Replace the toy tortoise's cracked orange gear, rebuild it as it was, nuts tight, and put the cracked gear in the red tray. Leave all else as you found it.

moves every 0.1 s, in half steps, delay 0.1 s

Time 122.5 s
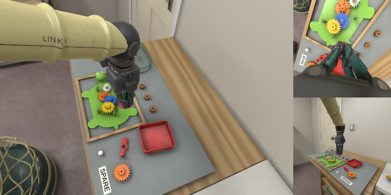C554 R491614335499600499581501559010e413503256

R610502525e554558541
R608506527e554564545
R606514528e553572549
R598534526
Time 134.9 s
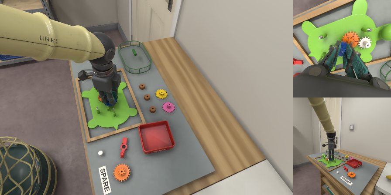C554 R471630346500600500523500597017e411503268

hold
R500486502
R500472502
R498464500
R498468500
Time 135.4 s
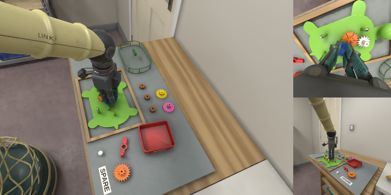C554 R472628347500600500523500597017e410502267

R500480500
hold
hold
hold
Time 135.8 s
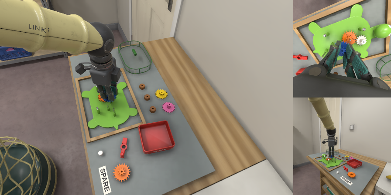C554 R471623346500600500523500597017e408500266

R519486514e512508505
R543476530e521518516
R566482547e535534536
R583496558e543548552
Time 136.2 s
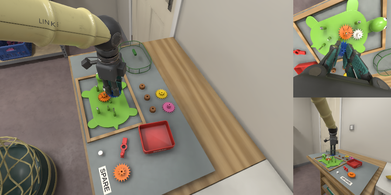C554 R478620351500600500523500597017e411502267

R590502563e546556561
R590502563e546562561
R589500561e544566563
R589504561e542572566
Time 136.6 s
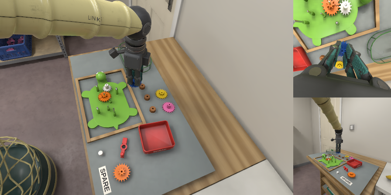C554 R495619362499600500523501597017e421514280

R586518563e542582568
R579534556e540588566
R555556537e532574547
R528566519e522550526
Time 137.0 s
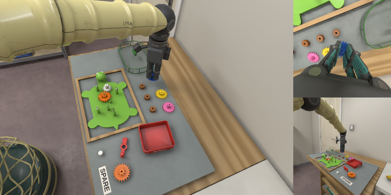C554 R515625376499600500523500597017e430532294

R507554507e513526511
R500534502
R498516500
hold
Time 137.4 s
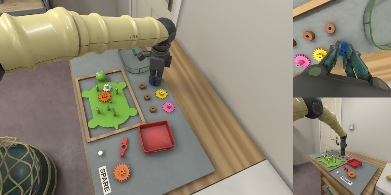C554 R517635378500600500523500597017e434540298

hold
R500502500
R500504500500500500510
R500504500500500500507
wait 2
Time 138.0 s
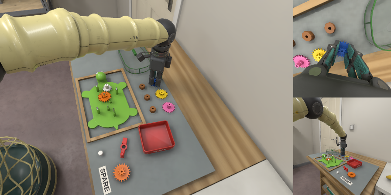C554 R517635378500600500523500597027e434540298

R500498500
R500486500
R496468500500502500500
R484442494500508500500
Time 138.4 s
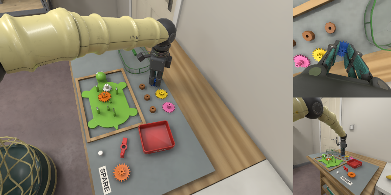C554 R517634378500600500523500597024e434540298

R467430485500514500500
R440438472500518500500
R415460460500520500500e451410449
R402480452500520500500e447412445
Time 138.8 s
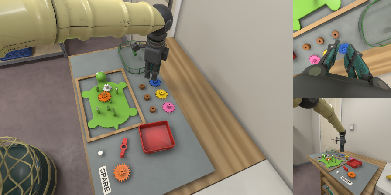C554 R510622374500600500532500595024e427527294

R398492450500520502500e444418452
R398498452500522502500e442426458
R398498452498522502500e439432462
R396500450498522502500e437438466
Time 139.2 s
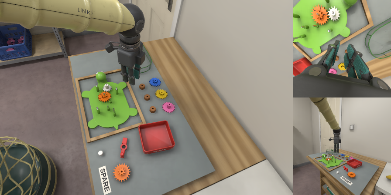C554 R488619364501600501547499588024e415509283

R402502452500520502500
R423514462500518502500
R448524475500514502500
R473522489
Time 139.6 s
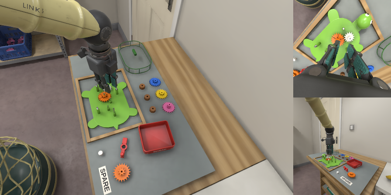C554 R468620354501600500560499580024e402497277

hold
hold
hold
hold
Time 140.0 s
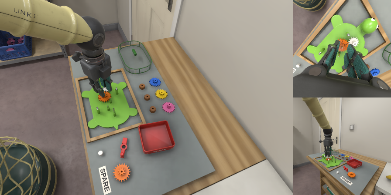C554 R465623352500600500562500579024e400496277

R500500500500476500500
R498498500500450500500e530512465
R498498498500442500500
R498498498500448500500
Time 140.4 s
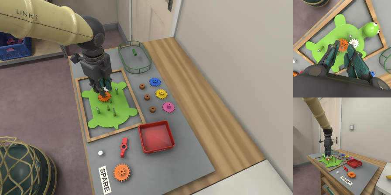C554 R465623352500600500546500589024e403497273

R498500502498468500500
R500500502
hold
hold
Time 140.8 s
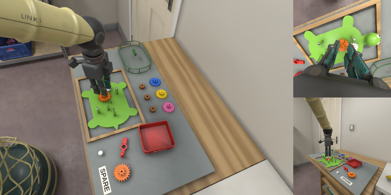C554 R464623352500600500523500597024e406499269

hold
R500516502500498500500
R502534502e518516504
R502538502e520518506
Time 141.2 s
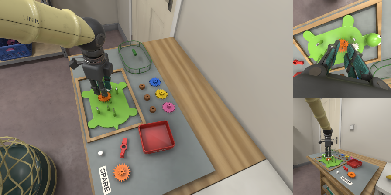C554 R464625352500600499522501598024e407499270

R502532500e513512507
R500520500e507506507
R498512502e504502504
Re502500502
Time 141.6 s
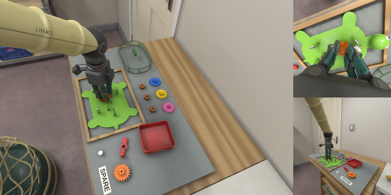C554 R465631352500600500522500598024e410502271

hold
hold
R500500500500500500489
hold
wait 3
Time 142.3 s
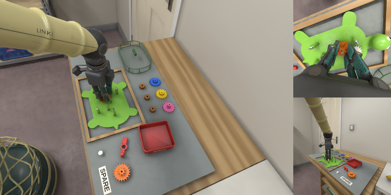C554 R465632352500600500522500598024e410502272

hold
hold
hold
R500484500
R500468500
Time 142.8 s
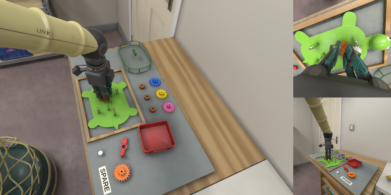C554 R465631352500600499522500598017e410502272

R498458500
R498460500
R500476500
hold
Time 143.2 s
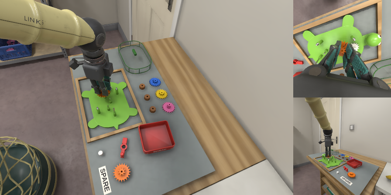C554 R465623352500600500522500598017e407499269

R500498500
hold
hold
hold
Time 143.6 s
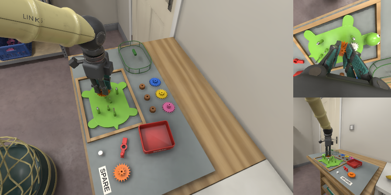C554 R465623352500600500522500598017e407499269

R517476486500492500500
R539456468500484500500
R566464446502480500500e528518436
R587488430500478500500e543532432
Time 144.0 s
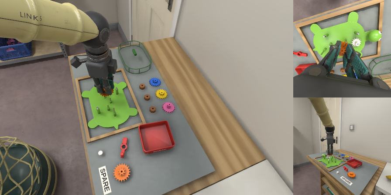C554 R471616347500600500514500599017e408499264

R598500423498476500500e548540436
R598500421498474500500
R596498423500476500500
R596500423500476498500
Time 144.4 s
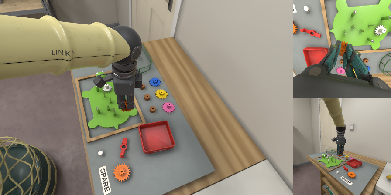C554 R492616331499600500496500600017e418507250

R596504421498476498500e539546454
R592510424498476498500
R570530442500480498500
R543544466500484498500
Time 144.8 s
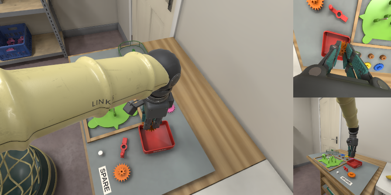C554 R512618314499600500478500598017e426517239

R519532486498490498500
R504510498
hold
hold
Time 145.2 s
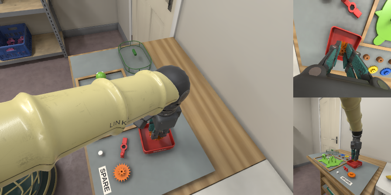C554 R516623311500600500472500596017e430522238

hold
R498522502500504500500
R496540502500506500500
R498546502e514518501
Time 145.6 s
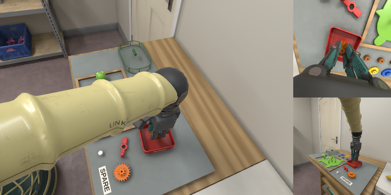C554 R516625311500600500473500596017e430522238

R500536500
R500524500
R498512502
R498504502
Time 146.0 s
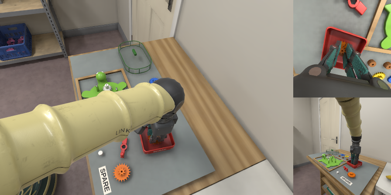C554 R516633311500600500475500597017e433525239

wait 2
R500502500
R500500500500500500510
R500500500500500500507
hold
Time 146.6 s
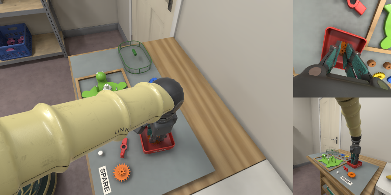C554 R515633311500600500475500597017e433525239

hold
R500494500
R500474500
R494454497500502500500
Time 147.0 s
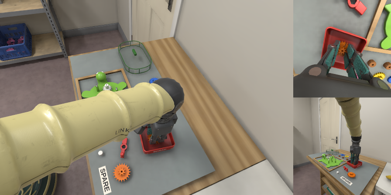C554 R516633311500600500475500597024e433525239

R476452478500514500500
R454464453500526500503e460460452
R436482430500532500500
R426494416500536502500
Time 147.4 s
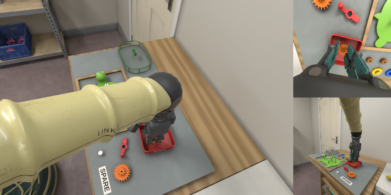C554 R512625308500600500482500598024e426519233

R422500414500540502500e436456434
R424502416500538502500e438460438
R438514432500532502500e452472457
R458524454500524502500e472484477
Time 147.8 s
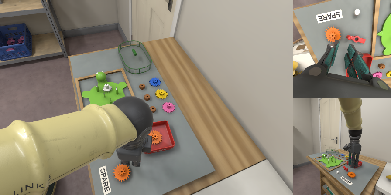C554 R495624288501600500513500599027e413509219

R480520476498514502500e489494491
hold
R498500500
hold
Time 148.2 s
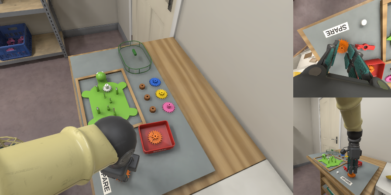C554 R489628281500600500525500597027e409507216

hold
R500498502
hold
hold
R500512500
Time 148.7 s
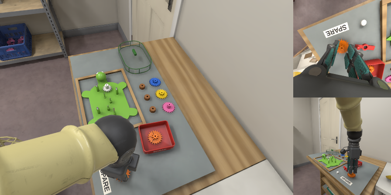C554 R489628281500600500525500597027e409507216

R500524500
R500522500
R500512500
R498504500
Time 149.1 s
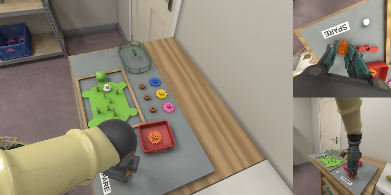C554 R489632281500600500525500597027e411508217

hold
hold
R500498500500500500486
hold
hold
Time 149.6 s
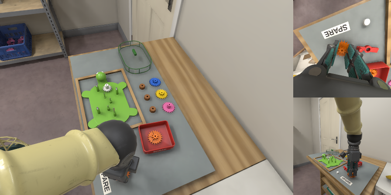C554 R489632281500600500524500597027e411508217

hold
hold
hold
R498484502
R498464504
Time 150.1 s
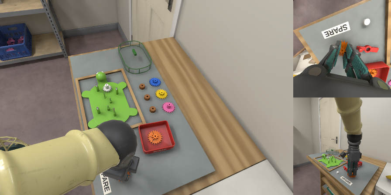C554 R489632281500600500525500597017e411508217

R492440519500504500500e476480502
R486428541500508500500e472472515
R475442572500512500500e480468544
R464466601500512500500e489470569
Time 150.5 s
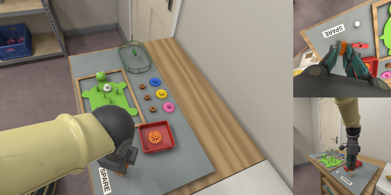C554 R488623284500600500527500596017e406504218

R461486613500512500500e496476582
R461496613500512502500e500482584
R461500613502512500500e500486586
R461500617502512500500e497488588
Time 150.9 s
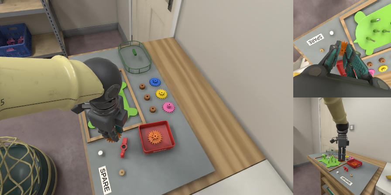C554 R480616308500600499536501593017e405498236

R461498617502512500500e496492588
R461500617502512500500e496494588
R463504615502510500500e495498590
R463508609502510500500e494502588
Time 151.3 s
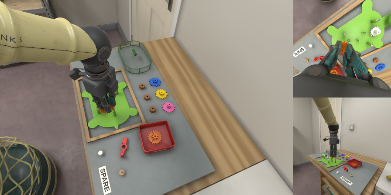C554 R472616330500600499544500590017e403496256

R472528584502510500500e501510572
R483542551502508500500e509514551
R494534522e510512525
R499512506e503504506
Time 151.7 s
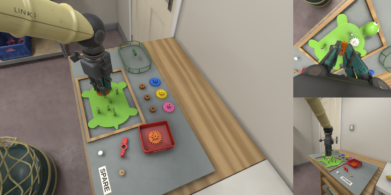C554 R465620351500600499550501586017e403497272

Re502500498
hold
hold
hold
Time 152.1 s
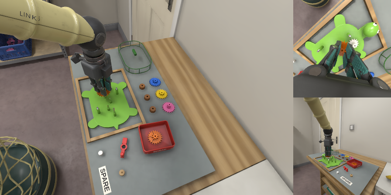C554 R465623353500600500551500586017e404498273

hold
hold
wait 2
R498502498500504500500
R498506498500508500500
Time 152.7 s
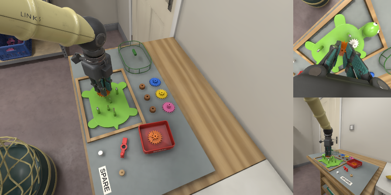C554 R465623352500600500552500586017e404498273

R500508500
R500508500
R500508500
R500508500
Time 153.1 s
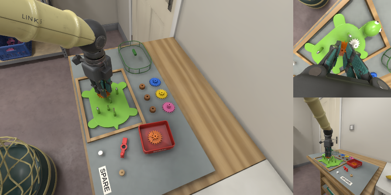C554 R465625352500600500554500584017e404498274

hold
hold
hold
R500514502
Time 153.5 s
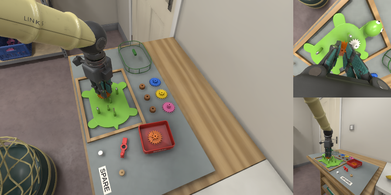C554 R465626352500600500554500584017e404498275

R500528502
R500530500
R498518500e508508503
R498508500e506504499
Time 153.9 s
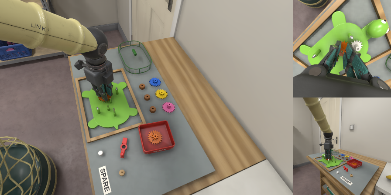C554 R465631352500600500554500584017e406500276

Re502502500
hold
hold
R500502500500500500510
R500502500500500500507
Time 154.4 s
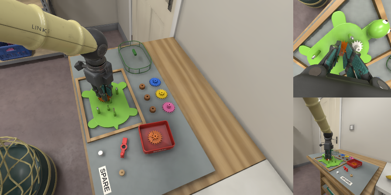C554 R465631352500600500554500584017e406500276

hold
hold
R498496500
R500484500
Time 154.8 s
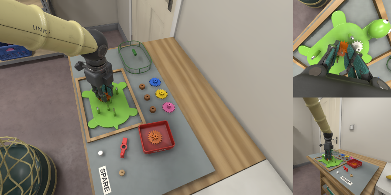C554 R465632352500600500554500584024e406500276

R500472500
R498460500
R504456502500504500500e487488489
R525460514500520500500e493498507
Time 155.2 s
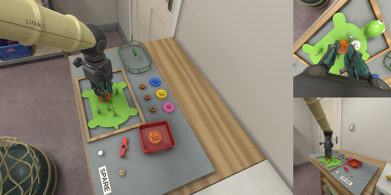C554 R465626352500600500554500584024e404498275

R550472525500536500500e503510534
R577486538498550500500e514526560
R596494547500558500503
R604500550500562500500
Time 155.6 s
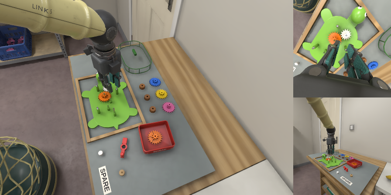C554 R475620357500600500573500568024e405500281

R604502550500562500500
R601502552500562498500e537566576
R601504552500562498500e541576570
R598518548500562498500e544586569
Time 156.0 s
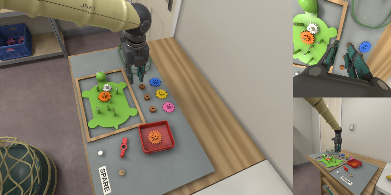C554 R498620368499600499596501528027e412513299

R588536543502558498500
R559548530502548496500
R529550513500536496500
R510530505500520498500
